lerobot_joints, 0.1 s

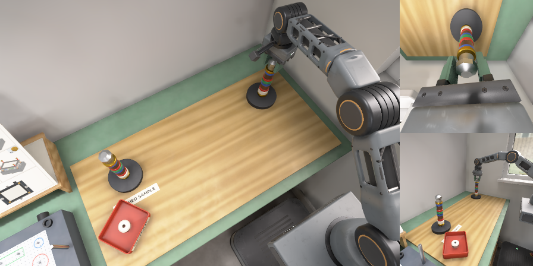R joints 12 51 53 0 76 67, 646 -128 1023, 0 0 -100, 98 19 0, 39. Torso joints 524. Base. Camera 264 374 1717, 37 -20 -91, -50 -86 -1
{"j1.pos": 12.3, "j2.pos": 50.8, "j3.pos": 53.3, "j4.pos": -0.1, "j5.pos": 75.8, "j6.pos": 66.9, "grip.pos": 41, "t1.pos": 523.6, "forward.pos": 0.0, "left.pos": 0.0, "turn_left.pos": 0.0}

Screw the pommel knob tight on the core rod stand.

{"j1.pos": 12.3, "j2.pos": 50.8, "j3.pos": 53.4, "j4.pos": -0.1, "j5.pos": 75.7, "j6.pos": 95.3, "grip.pos": 35, "t1.pos": 523.5, "forward.pos": 0.1, "left.pos": 0.0, "turn_left.pos": 0.0}
